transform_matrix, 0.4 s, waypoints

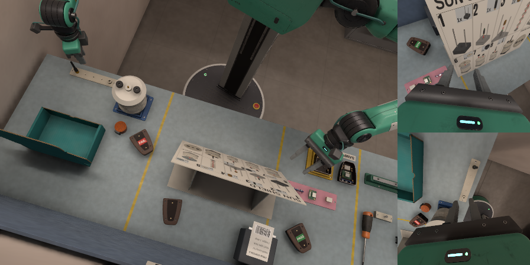R 560 -446 182, 0 2 -100, -72 -69 -1, 26. L 465 397 203, 54 -19 -82, -32 -95 1, 50. Base. Camera 849 134 1030, -32 -9 -94, -54 84 11
right matrix: 0.694 -0.720 -0.003 0.560 -0.719 -0.694 0.016 -0.446 -0.014 -0.009 -1.000 0.182; gripper: 0.026
left matrix: 0.782 -0.318 0.536 0.465 -0.257 -0.948 -0.188 0.397 0.568 0.009 -0.823 0.203; gripper: 0.050
base: 0.000 0.000 0.000

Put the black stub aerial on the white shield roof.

right matrix: 0.731 -0.682 -0.004 0.567 -0.682 -0.731 0.018 -0.533 -0.015 -0.011 -1.000 0.097
left matrix: 0.782 -0.318 0.537 0.465 -0.256 -0.948 -0.189 0.397 0.569 0.010 -0.822 0.203
